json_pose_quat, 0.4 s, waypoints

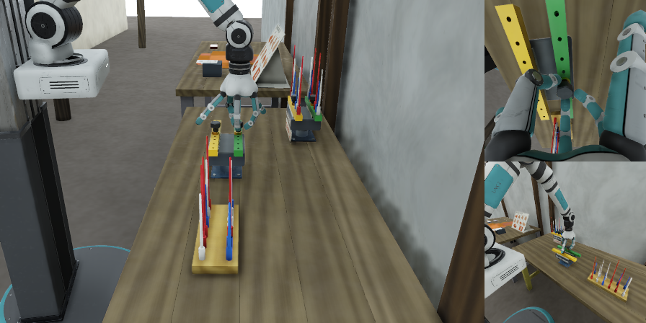R 555 -133 154, 0 0 -100, 36 -93 0, 34, tips 0 -25 146, 110 -36 132, 14 20 147, -15 20 146, -111 -36 131. Base. Camera 361 -1269 561, 16 89 -42, 98 -17 2
{"arm": {"position": [0.555, -0.133, 0.154], "rotation": [0.002, 0.983, 0.183, -0.002], "gripper": 0.034, "thumb": [0.000, -0.025, 0.146], "index": [0.110, -0.036, 0.132], "middle": [0.014, 0.020, 0.147], "ring": [-0.015, 0.020, 0.146], "little": [-0.111, -0.036, 0.131]}, "base": [0.000, 0.000, 0.000]}

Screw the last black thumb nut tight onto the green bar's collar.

{"arm": {"rotation": [0.002, 0.825, 0.566, -0.002], "thumb": [0.000, -0.024, 0.146], "index": [0.113, -0.037, 0.129], "ring": [-0.015, 0.021, 0.146], "little": [-0.112, -0.036, 0.130]}}
